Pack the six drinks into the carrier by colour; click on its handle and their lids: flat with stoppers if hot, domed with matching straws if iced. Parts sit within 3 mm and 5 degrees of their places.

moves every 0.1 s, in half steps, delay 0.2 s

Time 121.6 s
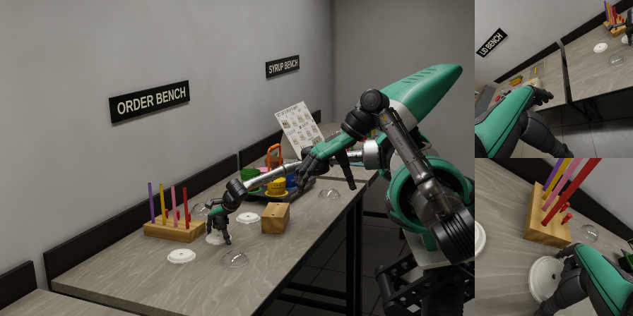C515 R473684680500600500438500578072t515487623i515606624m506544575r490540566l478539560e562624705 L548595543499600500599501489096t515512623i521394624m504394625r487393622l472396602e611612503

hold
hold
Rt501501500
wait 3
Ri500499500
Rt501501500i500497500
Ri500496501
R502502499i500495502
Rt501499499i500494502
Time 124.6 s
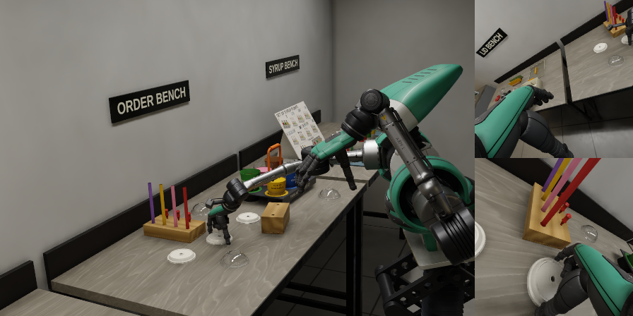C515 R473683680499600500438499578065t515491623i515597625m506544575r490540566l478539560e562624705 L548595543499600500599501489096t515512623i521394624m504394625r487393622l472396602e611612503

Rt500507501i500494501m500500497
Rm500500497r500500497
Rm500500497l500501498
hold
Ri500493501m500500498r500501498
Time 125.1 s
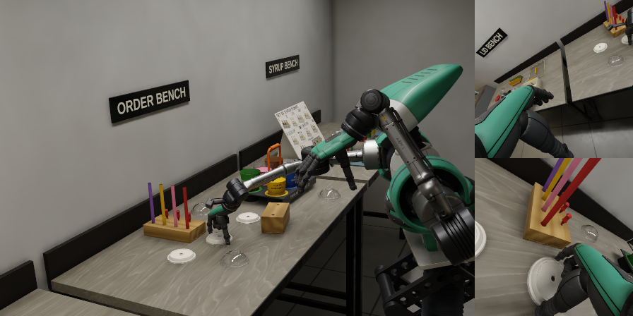C515 R473683680499600500438499578063t515492624i515598625m506544571r490540563l479539557e562624705 L548595543499600500599501489096t515512623i521394624m504394625r487393622l472396602e611612503

R501504502
R501488504
R502468508
R508448525
R515440548
R522440573
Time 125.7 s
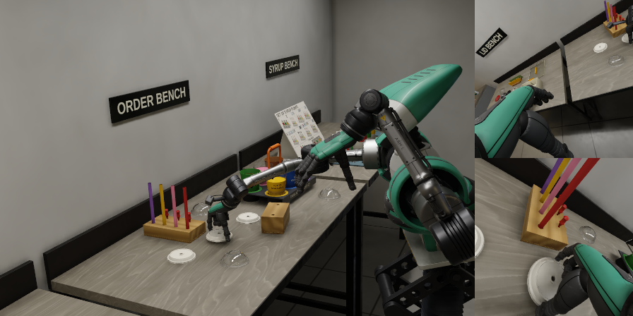C515 R474678682500600500438500578063t515493624i514597625m506544568r490541561l479540555e563622708 L548595543500600500599501489096t515512623i521394624m504394625r487393622l472396602e611612503

R526444592499500498500
R529448602
R531452606
R531454608
R531458608
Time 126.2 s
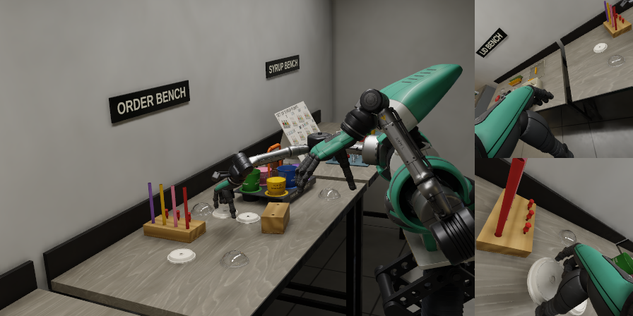C515 R479666701500600500438500578063t515493624i514597625m506544568r490541561l479540555e569616722 L548595543499600500599501489096t515512623i521394624m504394625r487393622l472396602e611612503

R531460608
R532462609
R532464611
R532464611
R534466609
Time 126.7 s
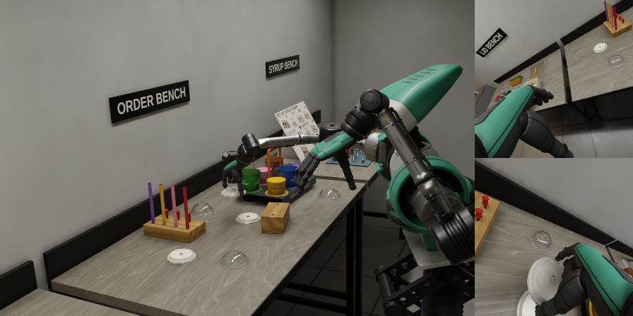C515 R487655729500600500438500578063t515493624i514597625m506544568r490541561l479540555e582613739 L548595543499600500599501489096t515512623i521394624m504394625r487393622l472396602e611612503

R534466611
R532468611
R532470611
R532476611
R532482611t499507501i501494501
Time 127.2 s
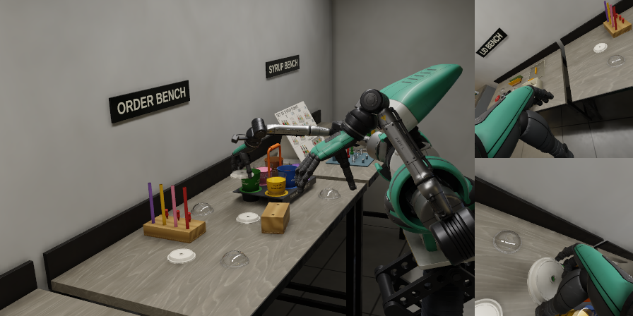C515 R495647757500600500438500578063t515493624i514597625m506544568r490541561l479540555e594611748 L548595543499600500599501489096t515512623i521394624m504394625r487393622l472396602e611612503

R529492602
R525504588
R518522559
R510534532
R504528511
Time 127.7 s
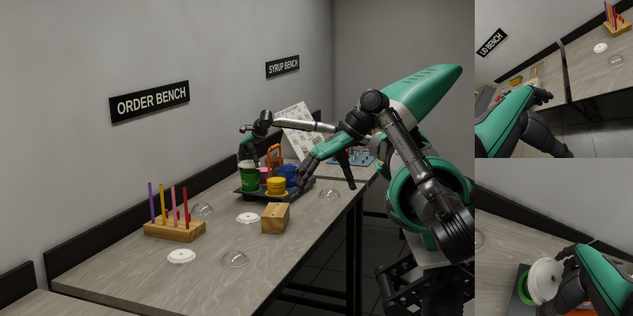C515 R503646783500600500438500578062t514493624i515597625m506544568r490541561l479540555e602612752 L548595543499600500599501489096t515512623i521394624m504394625r487393622l472396602e611612503

Rt501506501
hold
hold
R497504499
R495512497
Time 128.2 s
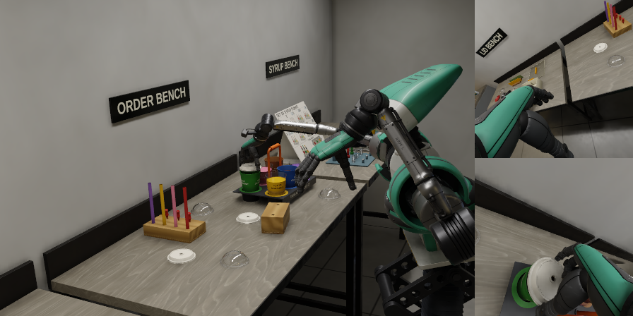C515 R503649784500600500438500578063t515493624i515597625m506544568r490541561l479540555e603613752 L548595543499600500599501489096t515512623i521394624m504394625r487393622l472396602e611612503

R496516499
R498514501
R500512500
R502510499
R502506499
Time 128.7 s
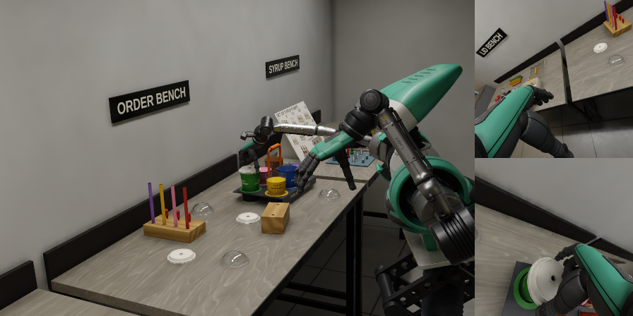C515 R502652784500600500438500578063t515493624i515597625m506544568r490541561l479540555e602613752 L548595543499600500599501489096t515512623i521394624m504394625r487393622l472396602e611612503

Rt502506502
hold
hold
hold
Rt500503501i500497501
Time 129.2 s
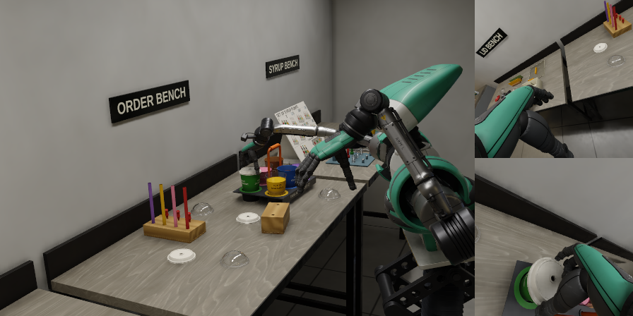C515 R502653784500600500438500578063t516493624i515597625m506544568r490541561l479540555e602614752 L548595543499600500599501489096t515512623i521394624m504394625r487393622l472396602e611612503

Rt499500500i500499500
Rt500499500i500501500
Rt500498500i500502500
Rt500498499i500502500
R500500500t500497499i500502500
Rt500496499i500507499m500500502r500500502l500500501
R500500500m500500504l500500502
Rt500499500i500504499m500500505r500500503
Rl500500502
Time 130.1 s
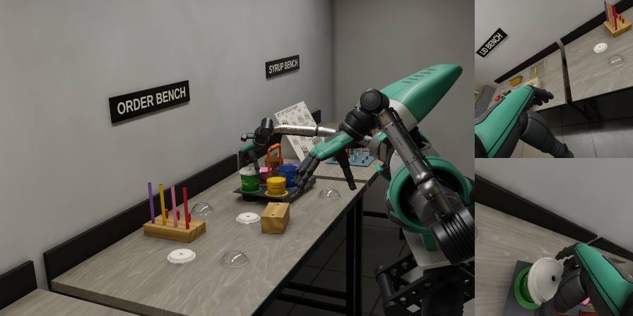C515 R502654784500600500438500578069t515489623i515602624m506544569r490541561l479540555e602614752 L548595543499600500599501489096t515512623i521394624m504394625r487393622l472396602e611612503

Rm500500502r500500502
Rr500500502
Rl500499501
hold
hold
Rl501499501
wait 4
R500504500
R500512500
R500520500
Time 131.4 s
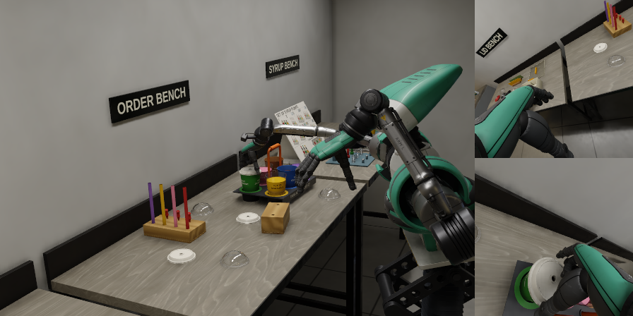C515 R502654784500600500438500578072t515488623i515606623m506544574r490540566l479539560e602614752 L548595543499600500599501489096t515512623i521394624m504394625r487393622l472396602e611612503

R500526500
R500526500
R502524499
R502528499m500500501
R501534502
